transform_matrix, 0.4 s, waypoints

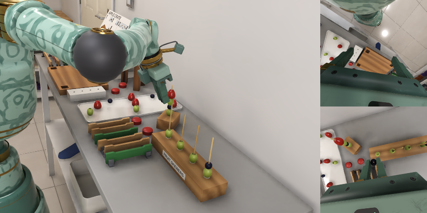R 362 -436 178, 36 -13 -92, -34 -94 0, 17. L 255 138 282, 0 0 -100, 0 100 0, 110. Base. Camera -282 -969 548, 69 58 -43, 67 -74 8
right matrix: 0.870 -0.337 0.359 0.362 -0.310 -0.942 -0.131 -0.436 0.383 0.003 -0.924 0.178; gripper: 0.017
left matrix: -1.000 0.000 -0.002 0.255 0.000 1.000 -0.001 0.138 0.002 -0.001 -1.000 0.282; gripper: 0.110
base: 0.000 0.000 0.000

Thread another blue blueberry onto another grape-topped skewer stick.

right matrix: 0.871 -0.337 0.357 0.317 -0.307 -0.941 -0.138 -0.558 0.383 0.011 -0.924 0.195; gripper: 0.015
left matrix: -1.000 0.000 0.000 0.255 0.000 1.000 0.000 0.138 0.000 0.000 -1.000 0.282
